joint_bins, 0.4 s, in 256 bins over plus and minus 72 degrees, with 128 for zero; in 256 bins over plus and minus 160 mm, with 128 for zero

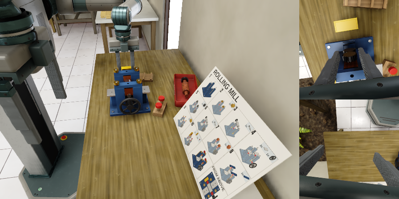R joints 12 110 6 124 -63 93 -146, 368 -477 1139, 0 0 -100, 0 100 0, 128. L joints 86 24 -87 122 87 -93 17, 465 46 940, 0 0 -100, 99 16 0, 48. Torso joints 695. Base. Camera 593 -789 1424, -1 79 -62, 100 2 0

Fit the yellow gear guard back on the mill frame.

128 128 128 128 128 128 128 255 130 138 131 135 132 127 126 144 128 128 128 128
